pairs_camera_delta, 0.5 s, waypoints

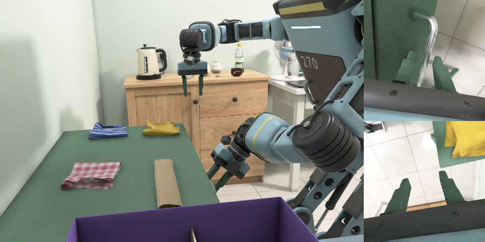R 44 -112 1235, 4 96 28, -99 7 -11, 50. L 86 196 954, -61 78 14, 78 57 26, 31. Base. Camera 1153, -4 -96 -28

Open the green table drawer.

R: position x=+0 y=+0 z=+0 | L: position x=+0 y=+0 z=+0 grip=-31 | base forward=+0 left=+0 turn_left=+0.0
